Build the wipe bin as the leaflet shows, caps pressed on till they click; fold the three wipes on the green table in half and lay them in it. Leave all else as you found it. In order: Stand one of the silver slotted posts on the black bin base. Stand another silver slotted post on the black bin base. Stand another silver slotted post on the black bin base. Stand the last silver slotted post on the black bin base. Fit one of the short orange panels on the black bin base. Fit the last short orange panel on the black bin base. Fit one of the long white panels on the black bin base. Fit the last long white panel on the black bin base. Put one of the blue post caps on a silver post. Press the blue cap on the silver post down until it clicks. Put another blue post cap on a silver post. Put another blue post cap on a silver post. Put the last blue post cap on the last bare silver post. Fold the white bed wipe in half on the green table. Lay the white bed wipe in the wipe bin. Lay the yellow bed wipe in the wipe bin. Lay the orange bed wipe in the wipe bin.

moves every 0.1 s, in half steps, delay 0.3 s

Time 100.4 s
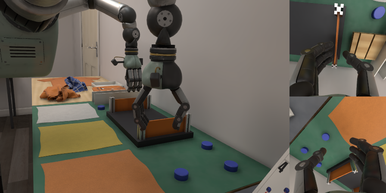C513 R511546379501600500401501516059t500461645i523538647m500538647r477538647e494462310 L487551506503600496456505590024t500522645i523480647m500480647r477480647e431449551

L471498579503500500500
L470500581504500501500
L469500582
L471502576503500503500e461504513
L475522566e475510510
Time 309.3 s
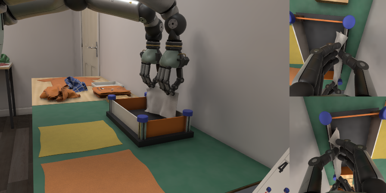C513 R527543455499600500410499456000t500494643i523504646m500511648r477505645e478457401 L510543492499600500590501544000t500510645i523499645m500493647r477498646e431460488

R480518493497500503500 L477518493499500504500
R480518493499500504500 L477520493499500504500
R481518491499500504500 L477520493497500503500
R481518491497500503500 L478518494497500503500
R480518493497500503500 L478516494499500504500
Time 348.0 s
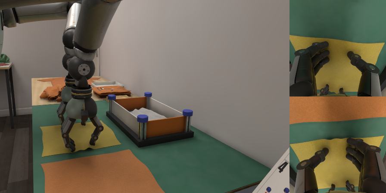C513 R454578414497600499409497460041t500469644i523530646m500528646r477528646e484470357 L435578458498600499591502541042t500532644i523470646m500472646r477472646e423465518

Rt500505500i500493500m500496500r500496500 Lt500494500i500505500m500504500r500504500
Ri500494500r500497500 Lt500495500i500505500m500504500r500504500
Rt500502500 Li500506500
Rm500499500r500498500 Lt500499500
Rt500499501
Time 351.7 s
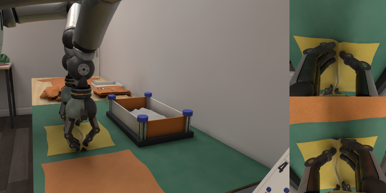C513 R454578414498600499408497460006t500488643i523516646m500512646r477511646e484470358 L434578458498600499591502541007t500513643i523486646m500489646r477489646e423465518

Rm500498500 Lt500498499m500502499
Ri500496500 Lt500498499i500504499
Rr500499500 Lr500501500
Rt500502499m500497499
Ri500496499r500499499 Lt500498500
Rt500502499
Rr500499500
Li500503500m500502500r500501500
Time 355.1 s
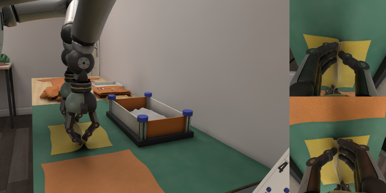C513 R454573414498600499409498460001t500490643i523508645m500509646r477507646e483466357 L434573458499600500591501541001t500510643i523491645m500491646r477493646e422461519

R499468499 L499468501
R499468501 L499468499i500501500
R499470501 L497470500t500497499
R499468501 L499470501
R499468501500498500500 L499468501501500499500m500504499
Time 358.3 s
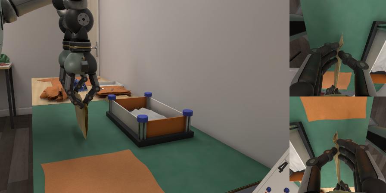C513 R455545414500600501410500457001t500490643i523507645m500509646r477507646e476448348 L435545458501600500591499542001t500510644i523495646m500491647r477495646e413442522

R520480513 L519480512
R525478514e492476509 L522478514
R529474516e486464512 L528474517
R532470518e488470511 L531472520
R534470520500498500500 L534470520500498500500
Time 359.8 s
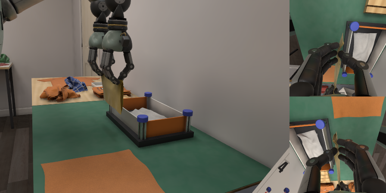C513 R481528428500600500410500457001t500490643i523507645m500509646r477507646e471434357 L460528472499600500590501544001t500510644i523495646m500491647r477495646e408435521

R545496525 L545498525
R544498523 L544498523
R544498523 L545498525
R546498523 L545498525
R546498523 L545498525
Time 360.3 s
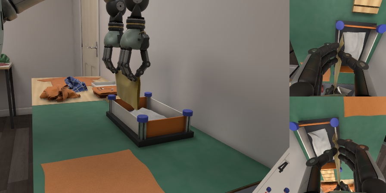C513 R495527434499600500410499457001t500490643i523507645m500509646r477507646e473434366 L473527478499600500590501544001t500509644i523495646m500491647r477495646e412435517

R545498525 L545498525
R545498525 L545500525
R545500525 L544502523
R545504525 L545504525
R544508523 L544508523
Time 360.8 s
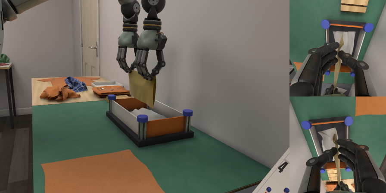C513 R508527441499600500410499457001t500490643i523507645m500509646r477507646e474436377 L487527485499600500590501544001t500509644i523495646m500491647r477495646e417438510

R542514522 L541514523
R536520519 L538520521
R531528517 L531528517
R522530512 L520530513
R513532506 L512532508
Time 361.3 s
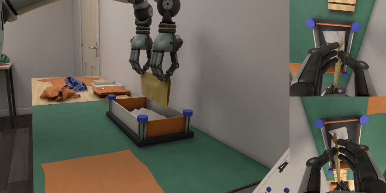C513 R521529447499600500410499457001t500490643i523507645m500509646r477507646e474440389 L499529491499600500590501544001t500509644i523495646m500491647r477495646e424444500

R507528504 L506528505
R507524504 L504524504
R504518504 L502520504
R501514501 L500516503
R500508500 L500508503
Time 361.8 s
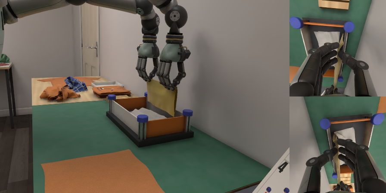C513 R527538450500600500410500457001t500490643i523507645m500509646r477507646e476447396 L506538494500600500590500544001t500509644i523495646m500491647r477495646e429453495

R499506499 L499504501
R497502500
L494500500
hold
hold
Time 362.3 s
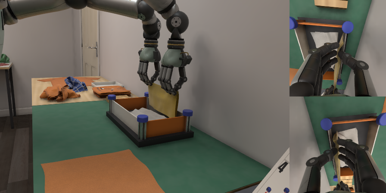C513 R528541451500600500410500456001t500490643i523507645m500509646r477507646e476450398 L507541495500600500590500544001t500509644i523495646m500491647r477495646e430457493

hold
hold
hold
L492498500
hold
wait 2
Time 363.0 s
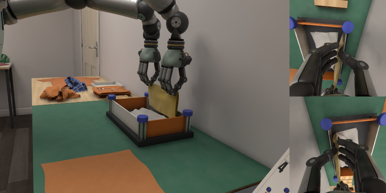C513 R528542451500600500410500456001t500490643i523507645m500509646r477507646e476450398 L507542495500600500590500544001t500509644i523495646m500491647r477495646e430457494

hold
hold
hold
hold
R496500499 L494502500
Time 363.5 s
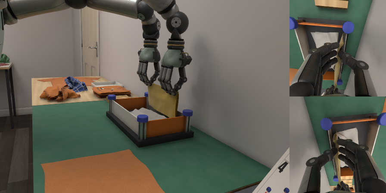C513 R528542451500600500410500456001t500490643i523507645m500509646r477507646e476450398 L507542495500600500590500544001t500509644i523495646m500491647r477495646e430456494

R493504496499500501500 L493504499
R488508495 L489508498500500503500
R486512495499500504500 L486512495499500504500
R484516491497500506500 L483516492497500506500
R483518492497500506500 L480518493496500504500
R480518493497500506500 L477520493496500504500
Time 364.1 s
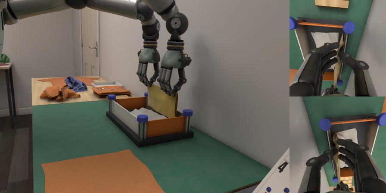C513 R527543451499600499410499456001t500490643i523507645m500509646r477507646e477450397 L506543495499600500590501544001t500509644i523495646m500491647r477495646e430457494

R480518493497500506500 L477520493497498506500
R480518490497500506500 L478518491497498506500
R480518490497500506500 L480518493497500506500
R481518491497500506500 L478518494496500507500
R481518494496500507500 L477520493496500507500
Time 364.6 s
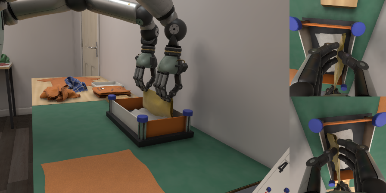C513 R523548449494600497410493456001t500490643i523507645m500509646r477507646e478453397 L502548492494600497590507544001t500509644i523495646m500491647r477495646e430459496

R481518491496500507500 L480518493497500506500
R480518493496500504500 L478518494497500506500
R480518490497500506500 L478518491497500506500
R481518491497500506500 L478518491497500506500
R481518491497500506500 L480520493497500506500
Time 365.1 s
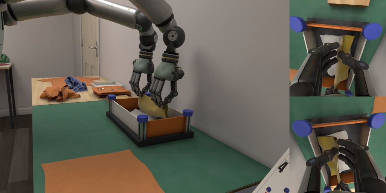C513 R519553447487599494411486457001t500490643i523507645m500509646r477507646e478456397 L497553490488599495589513544001t500509644i523495646m500491647r477495646e430461496

R480518493497500506500 L478520494497500506500
R480518493497500506500 L478518494496500504500
R481518491496500504500 L480518493496500504500
R480518490496500504500 L478518491497500506500
R480518490497500506500 L478518491497500506500
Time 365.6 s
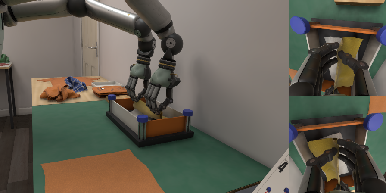C513 R514559444482598492412480457001t500490643i523507645m500509646r477507646e479459397 L493559488482598492588519543001t500509644i523495646m500491647r477495646e431464497

R481518491497500506500 L480518493497500506500
R481518491497500506500 L480518493497500506500
R480518493497500506500 L480518493497500506500
R480518493497500506500 L478518494497500506500
R483516492 L480518493
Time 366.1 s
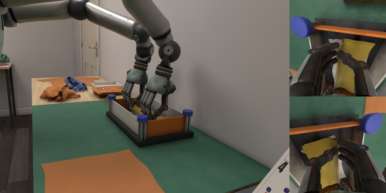C513 R509564442477597489413475458001t500490643i523507645m500509646r477507646e480462397 L488564486477597489587525543001t500509644i523495646m500491647r477495646e431467498

R485512492497500503500 L483514495497500503500
R488508495 L487508496
R491506498499500501500 L491504498499500501500
L493502499
hold
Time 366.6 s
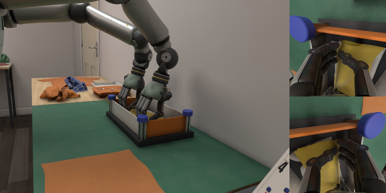C513 R505569440473595487414470458001t500490643i523507645m500509646r477507646e481465397 L484569484473595487586530542001t500509644i523495646m500491647r477495646e431470499

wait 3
Rt500501500i500501500m500498499r500501500 Lt500497499i500499500m500504499r500499500
R499496499t500495501i500506501m500504500r500506501 L496496502t500504500i500493501m500498499r500493501
R500492500t500489502i500512501m500510500r500512501 L499494501t500511501i500487501m500491500r500487501
R499490501t500487502i500512501m500511501r500513501 L500490503t500513501i500486501m500488500r500486501
R500488503 L499488501m500490500
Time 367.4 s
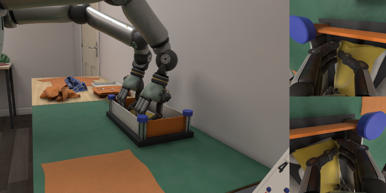C513 R504570440472595486415469458001t500490643i523508646m500509646r477507646e481465397 L483570483472595487586531542001t500509644i523494646m500491647r477494646e431471499

R500486503501500499500 L499486501r500494500
R501482501501500496500i500502500m500502500 L500482503500500497500
R501478501503500494500 L501478501503500494500
R503476503503500494500 L500476503503500494500
R503474503503500494500 L500474503503500494500
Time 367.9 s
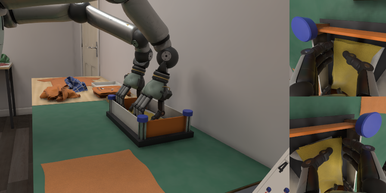C513 R505567440473595487414470458025t500478645i523520647m500520647r477521647e480464397 L484567484473595487586531542025t500522645i523480647m500479647r477479647e431470498

R504470504504500493500 L503472503504498493500
R504468504504500490500 L503470503505498488500
R503470503505500488500 L503468506506500487500
R504468504506500487500 L506468505506500487500
R506470503506500487500 L504472504505500488500
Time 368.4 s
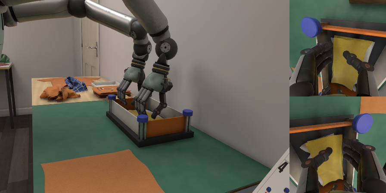C513 R507561441479597490413476457026t500477645i523521647m500521647r477521647e480459393 L486561484479597490587524543026t500523645i523479647m500479647r477479647e430464502

R506472503505500488500 L503474503504500490500
R503476503505500491500 L503476503505500491500
R503478503505500491500 L503478503505500491500
R501482501504500493500 L503482503504500493500
R500484503503500494500 L501484501503500494500
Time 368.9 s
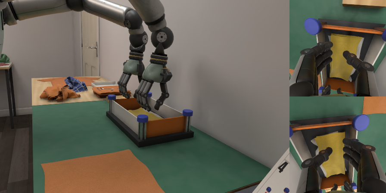C513 R509553442490599495411489457026t500477645i523521647m500521647r477521647e480453386 L488554486489599495589512544026t500523645i523479647m500479647r477479647e426457508

R500488503503500494500 L500486503503500494500
R501490501501500496500 L499490501501500496500
R500492500500500497500 L499494501501500496500
R497494500501500499500 L497496500
R497498500501500499500
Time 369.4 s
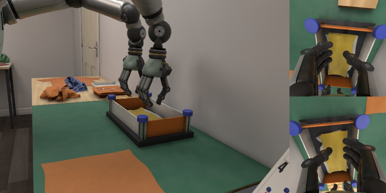C513 R510550443496600498410495456026t500477645i523521647m500521647r477521647e480451382 L489550486496600498590505544026t500523645i523479647m500479647r477479647e424453510

hold
hold
R497498500
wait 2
L499498501
L500498500
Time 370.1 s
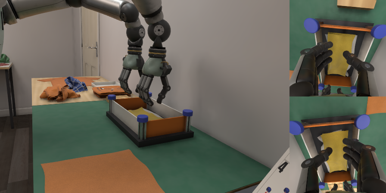C513 R511549443497600499410497456026t500477645i523521647m500521647r477521647e480450381 L489549486497600499590503544026t500523645i523479647m500479647r477479647e423453511

hold
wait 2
B500496500
B500486500
B500471500
B500458500
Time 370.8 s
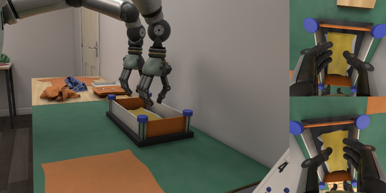C513 R511549443497600499410497456026t500477645i523521647m500521647r477521647e480450381 L490549486497600499590503544026t500523645i523479647m500479647r477479647e424453510

B500448500
B500443500
B500444500
B500449500
B500458500
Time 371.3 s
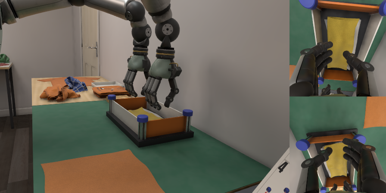C513 R518549428497600498410497456026t500477645i523521647m500521647r477521647e487450366 L497549471497600498590503544026t500523645i523479647m500479647r477479647e431453495

B500471500
B500486500
hold
hold
hold
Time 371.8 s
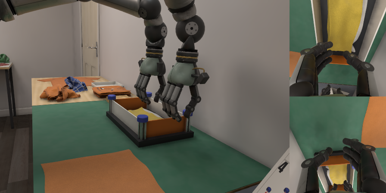C513 R529549404497600499410497456026t500477645i523521647m500521647r477521647e498450344 L508549448497600499590503544026t500523645i523479647m500479647r477479647e442453473

hold
hold
hold
hold
hold
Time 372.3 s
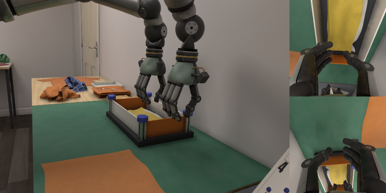C513 R529549405497600498410497456026t500477645i523521647m500521647r477521647e498450343 L508549449497600498590503544026t500523645i523479647m500479647r477479647e442453472

R494498497t500498500i500502500m500502500r500502500 L494498497t500502500i500498500m500498500r500498500
R490498491t500495500i500505500m500506500r500505500 L490498491t500506500i500494500m500495500r500495500
R485498481t500492500i500509500m500509500r500509500 L484498482t500509500i500491500m500491500r500492500
R479498476t500489500i500511500m500511500r500511500 L479498476t500511500i500489500m500489500r500490500
R471498466t500488500i500512500m500511500r500512500 L471498466t500512500i500489500m500488500r500489500
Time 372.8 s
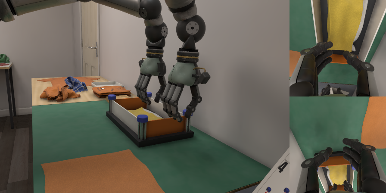C513 R529549404497600499410497456027t500477645i523521647m500521647r477521647e499450343 L508549448497600499590503544027t500523645i523479647m500479647r477478647e442453472

R464498459t500488500i500512500m500511500r500512500 L465500458t500512500i500489500m500488500r500488500
R461500454t500490500m500509500 L462500452501502499500t500510500i500491500r500491500
R458500448501502499500 L458500448
R456500447 L458498448
R456500447 L458500448499500499500
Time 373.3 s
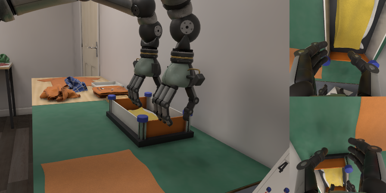C513 R523549396497600499410497456054t500464645i523536647m500535647r477536647e499449333 L502549440497600499590503544055t500536645i523465647m500464647r477465647e441452474

R456500447e489496450 L456500447
R456500447 L456500450
R458498448499500499500 L456500450500502500500
R458500448 L456502447
R456504447 L456504447e507500480
